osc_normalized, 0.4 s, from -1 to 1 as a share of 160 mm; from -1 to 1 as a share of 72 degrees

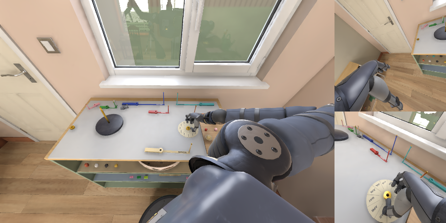R 309 -451 35, 16 30 -94, 91 -41 2, 22, tips 17 21 106, 17 73 107, 6 44 75, -10 40 66, -22 39 60. L 414 400 372, 0 0 -100, -100 0 0, 96, tips 15 12 123, 21 -106 124, 4 -106 125, -13 -107 122, -28 -104 102. Base. Head -45 46. Camera 107 -57 604, 49 -49 -72, -71 -71 0

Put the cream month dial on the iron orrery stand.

[-0.004, 0.001, -0.035, 0.000, 0.000, 0.000, 0.54, 0.000, 0.000, 0.000, 0.000, 0.000, 0.000, 0.000, 0.000, 0.000, 0.000, 0.000, 0.000, 0.000, 0.000, 0.000, 0.000, 0.000, 0.000, 0.000, 0.000, 0.000, -1.00, 0.000, 0.000, 0.000, 0.000, 0.000, 0.000, 0.000, 0.000, 0.000, 0.000, 0.000, 0.000, 0.000, 0.000, 0.000, 0.000, 0.000, 0.000, 0.000, 0.000]
